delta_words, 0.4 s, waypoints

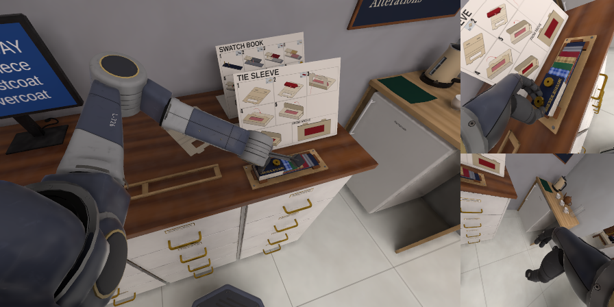R 499 365 -36, 0 100 -1, 51 0 86, 63, tips 15 8 124, 24 85 125, 6 86 125, -10 40 66, -21 39 60. L 107 545 398, 0 100 -1, -32 -1 -95, 23, tips 15 -29 124, 24 -67 125, 6 -67 125, -10 -41 56, -22 -40 52. Base. Head 21 50. Camera 603, 0 77 64, 100 0 0

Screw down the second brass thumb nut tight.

R right 1 close 1t500500500i500500500m500500500r500500500l500500500 L right 2 up 1 away 1 tipaway 1 ccw 51 open 1t500500500i500500500m500501500r500499500l501500500 B500500500 E500500
